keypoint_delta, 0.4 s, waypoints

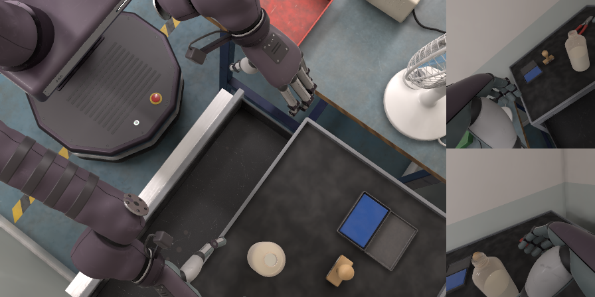R 23 895 -53, 74 63 25, 32 0 -95, 98, tips 15 -15 139, 21 98 140, 4 98 141, -12 99 136, -28 102 121. L 83 814 275, 0 100 0, -80 0 59, 114, tips 15 24 137, 21 -109 141, 4 -109 141, -13 -110 136, -28 -111 118. Camera 2010, 1 98 20, 100 -1 0

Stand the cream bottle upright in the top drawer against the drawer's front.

R526533507523472496516472519t500510501i500495500m500498500r500495500l500494500 L500500500500500500500500500
